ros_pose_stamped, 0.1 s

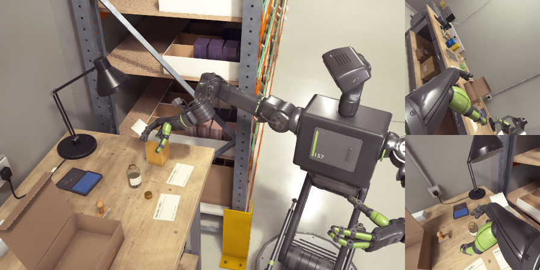R 422 -561 224, 70 -25 -67, -38 -93 -5, 78, tips 15 0 124, 24 93 126, 6 93 125, -10 40 66, -22 39 59. L 531 110 333, -8 -99 9, -99 9 6, 96, tips 15 12 123, 24 -105 124, 6 -106 125, -10 -40 66, -22 -39 60. Camera 1252 143 1045, -69 -41 -59, -51 86 -1
right_pose: {position: {x: 0.4223, y: -0.5610, z: 0.2235}, orientation: {x: 0.896, y: -0.184, z: 0.400, w: 0.057}}
right_gripper: {position: 0.0781}
right_thumb: {thumb_x: 0.0150, thumb_y: 0.0003, thumb_z: 0.1242}
right_index: {index_x: 0.0236, index_y: 0.0935, index_z: 0.1256}
right_middle: {middle_x: 0.0060, middle_y: 0.0932, middle_z: 0.1254}
right_ring: {ring_x: -0.0102, ring_y: 0.0400, ring_z: 0.0662}
right_little: {little_x: -0.0215, little_y: 0.0390, little_z: 0.0593}
left_pose: {position: {x: 0.5310, y: 0.1103, z: 0.3333}, orientation: {x: 0.473, y: -0.483, z: 0.483, w: 0.556}}
left_gripper: {position: 0.0960}
left_thumb: {thumb_x: 0.0150, thumb_y: 0.0123, thumb_z: 0.1230}
left_index: {index_x: 0.0239, index_y: -0.1054, index_z: 0.1244}
left_middle: {middle_x: 0.0059, middle_y: -0.1061, middle_z: 0.1253}
left_ring: {ring_x: -0.0103, ring_y: -0.0403, ring_z: 0.0664}
left_little: {little_x: -0.0216, little_y: -0.0391, little_z: 0.0599}

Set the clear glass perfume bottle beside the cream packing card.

right_pose: {position: {x: 0.4270, y: -0.5935, z: 0.1847}, orientation: {x: 0.902, y: -0.236, z: 0.354, w: 0.078}}
right_thumb: {thumb_x: 0.0151, thumb_y: 0.0001, thumb_z: 0.1242}
right_middle: {middle_x: 0.0060, middle_y: 0.0934, middle_z: 0.1254}
right_ring: {ring_x: -0.0102, ring_y: 0.0400, ring_z: 0.0664}
right_little: {little_x: -0.0215, little_y: 0.0390, little_z: 0.0591}
left_pose: {position: {x: 0.5313, y: 0.1098, z: 0.3333}, orientation: {x: 0.472, y: -0.483, z: 0.483, w: 0.557}}
left_thumb: {thumb_x: 0.0150, thumb_y: 0.0119, thumb_z: 0.1231}
left_index: {index_x: 0.0231, index_y: -0.1056, index_z: 0.1243}
left_middle: {middle_x: 0.0060, middle_y: -0.1062, middle_z: 0.1253}
left_ring: {ring_x: -0.0104, ring_y: -0.0403, ring_z: 0.0670}
left_little: {little_x: -0.0213, little_y: -0.0392, little_z: 0.0598}
